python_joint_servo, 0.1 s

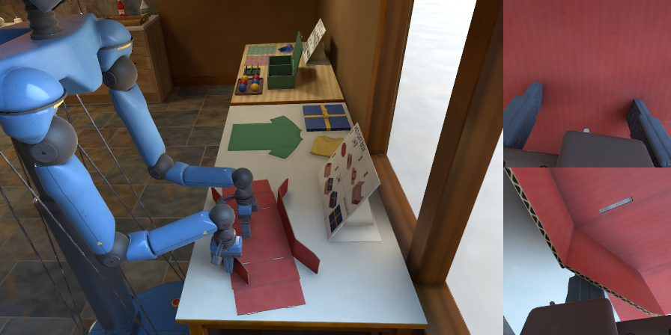R joints -18 0 102 0 -102 -72, 420 -106 47, 0 0 -100, 100 0 0, 0. L joints -13 5 90 0 -95 13, 462 126 15, 1 0 -100, 0 -100 0, 94. Torso joints 718. Base. Camera 593 -882 974, -8 82 -56, 100 5 -6
right.servo_j([-0.312, 0.006, 1.777, 0.000, -1.781, -1.256])
right.gripper.move(0.000)
left.servo_j([-0.231, 0.094, 1.574, -0.001, -1.662, 0.232])
left.gripper.move(0.094)
torso.move(0.718)
base.move(0.000, 0.000, 0.000)

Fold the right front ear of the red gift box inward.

right.servo_j([-0.361, 0.026, 1.751, 0.002, -1.776, -1.206])
left.servo_j([-0.231, 0.094, 1.572, -0.001, -1.660, 0.231])
